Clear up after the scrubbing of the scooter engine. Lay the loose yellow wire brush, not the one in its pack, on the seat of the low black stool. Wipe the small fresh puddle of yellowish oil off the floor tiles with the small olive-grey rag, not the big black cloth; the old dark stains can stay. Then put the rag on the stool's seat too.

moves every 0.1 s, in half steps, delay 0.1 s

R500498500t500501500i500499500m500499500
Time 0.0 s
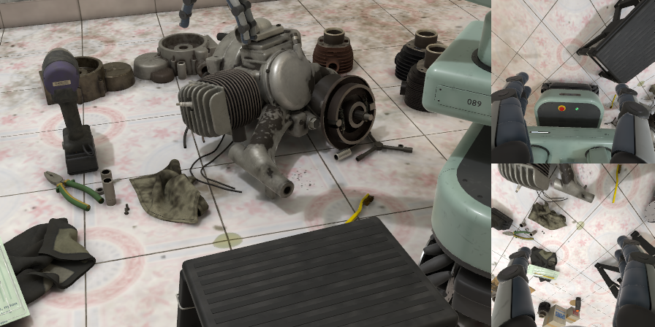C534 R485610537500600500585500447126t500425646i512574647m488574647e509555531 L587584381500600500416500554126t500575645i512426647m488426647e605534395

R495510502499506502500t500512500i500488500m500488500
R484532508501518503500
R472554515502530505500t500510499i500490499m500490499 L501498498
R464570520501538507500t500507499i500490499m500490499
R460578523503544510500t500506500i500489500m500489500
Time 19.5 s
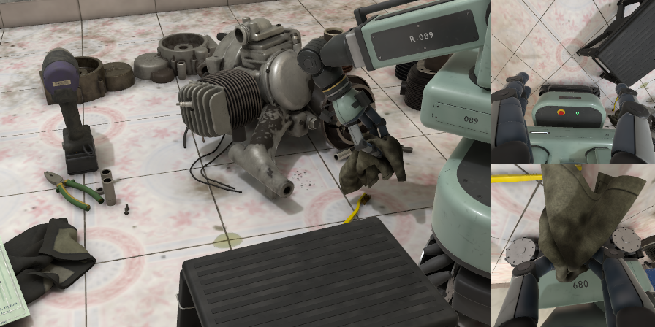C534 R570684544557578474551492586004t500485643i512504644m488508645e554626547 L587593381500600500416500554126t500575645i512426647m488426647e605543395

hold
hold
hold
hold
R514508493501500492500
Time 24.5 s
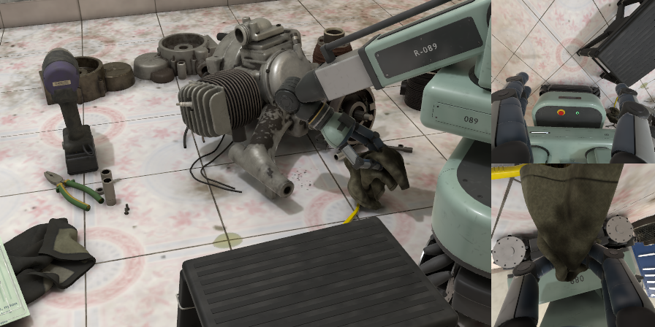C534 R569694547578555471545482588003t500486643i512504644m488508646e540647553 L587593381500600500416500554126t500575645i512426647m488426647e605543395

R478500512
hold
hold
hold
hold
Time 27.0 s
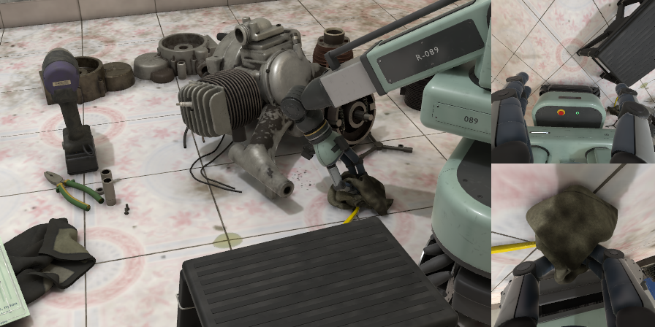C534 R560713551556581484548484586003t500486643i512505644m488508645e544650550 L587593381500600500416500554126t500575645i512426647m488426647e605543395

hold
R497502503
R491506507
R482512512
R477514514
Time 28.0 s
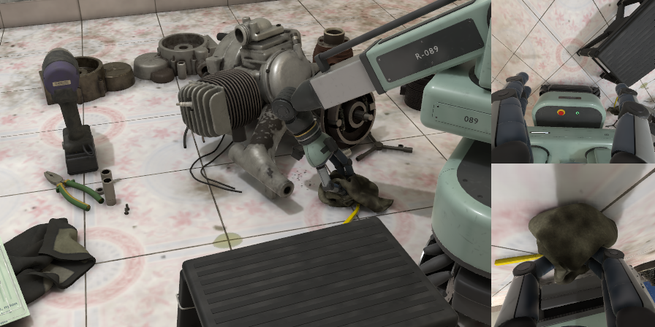C534 R554716554555582484548485586003t500486643i512505644m488508645e539652553 L587593381500600500416500554126t500575645i512426647m488426647e605543395

R466502514503500510500
R471502512503500508500
hold
hold
hold
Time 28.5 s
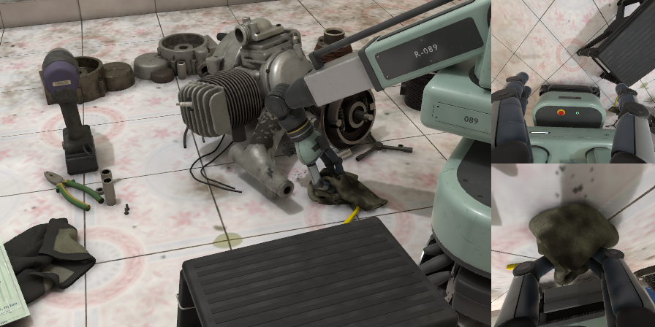C534 R548717557551585486549485586003t500486643i512505644m488508645e536651554 L587593381500600500416500554126t500575645i512426647m488426647e605543395

hold
R499480502
R500456500502502501500
R503424497503506499500
R507402494503512497500i500485492
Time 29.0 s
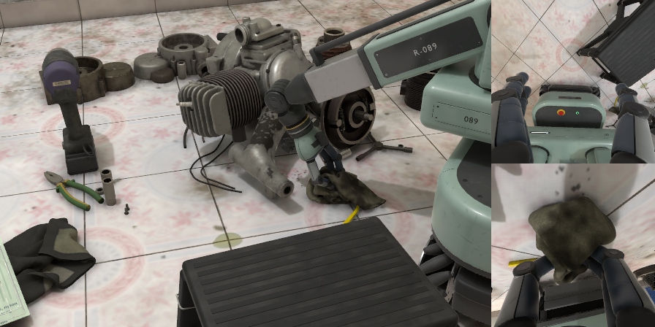C534 R548713557550585486549485586003t500486643i512505644m488508645e536649554 L587593381500600500416500554126t500575645i512426647m488426647e605543395

R513392488507522494500
R521392481512530492500
R525410476515538489500
R529430473516542487500
R529450473516544487500
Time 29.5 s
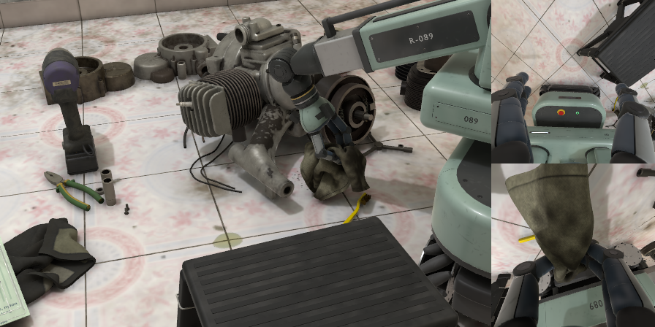C534 R552692553552584482565476572003t500486643i512504644m488508645e540630552 L587593381500600500416500554126t500575645i512426647m488426647e605543395

R529464471516542487500
R527474472519542486500
R527484472519542486500
R527492472518542483500
R527498472518542483500
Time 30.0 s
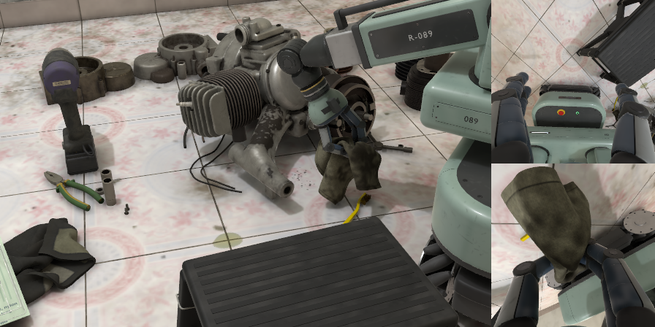C534 R558687547553581476580461546003t500486643i512504644m488508645e545627549 L587593381500600500416500554126t500575645i512426647m488426647e605543395

R526504474518542482500i500486493
R526508474518542482500
R527512472518542482500
R527516472518540482500
R529518471520540482500
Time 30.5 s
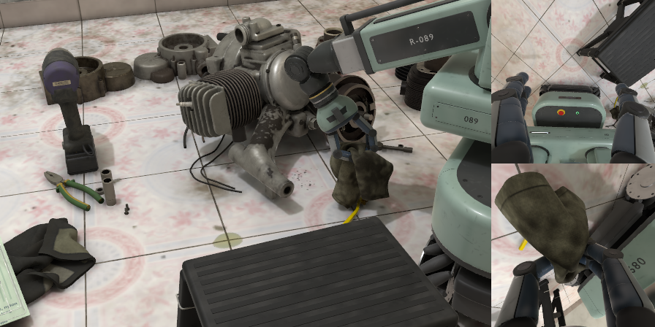C534 R563688542556578471583448519003t500486643i512503643m488508645e547630547 L587593381500600500416500554126t500575645i512426647m488426647e605543395

R529520471519538484500
R529518473519534486500m500480490
R528518475517530490500
R524518478516526493500
R521520481513520495500
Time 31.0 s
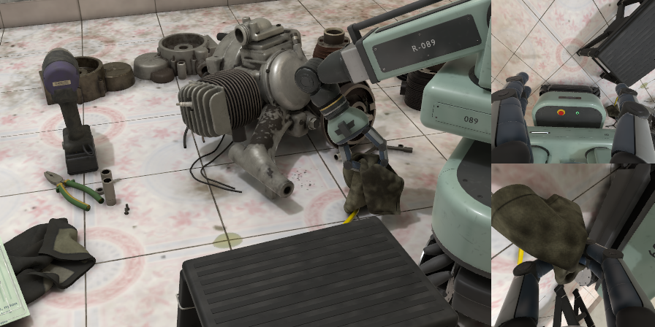C534 R568693536556576467579439492002t500486643i512503643m488508645e552633545 L587593381500600500416500554126t500575645i512426647m488426647e605543395

R513514488
R507508494504506500500
R503502497
R503500499502502501500
hold
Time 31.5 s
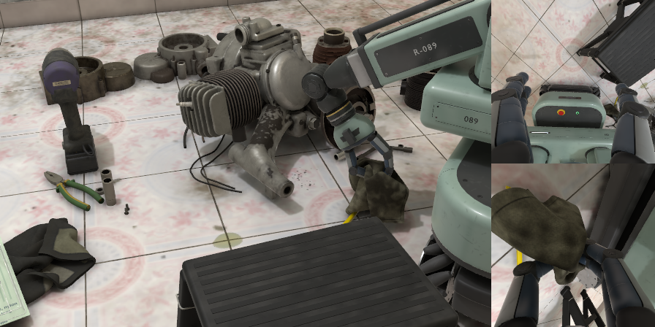C534 R571695534555577467577438483002t500486643i512503643m488507645e555635543 L587593381500600500416500554126t500575645i512426647m488426647e605543395

R500498500
hold
hold
R506494511505496498500
R513492525509492495500
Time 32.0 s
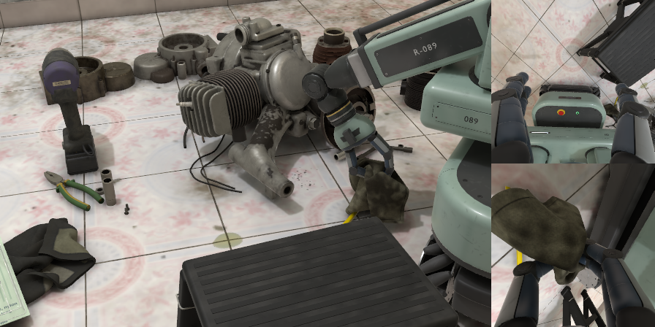C534 R571695534555577467577438483002t500486643i512503643m488507645e555635543 L587593381500600500416500554126t500575645i512426647m488426647e605543395

R520490536514488493500
R521492543517486490500
R522496546517484490500
R524500547518484488500
R524506547518484488500
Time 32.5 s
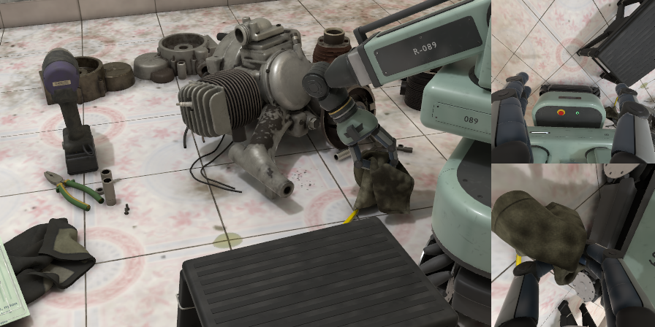C534 R575694543562576481574435484002t500486643i512504644m488507645e555635543 L587593381500600500416500554126t500575645i512426647m488426647e605543395

R524512547517484490500
R522514541516486492500
R518512535514488493500
R512508522511492494500
hold
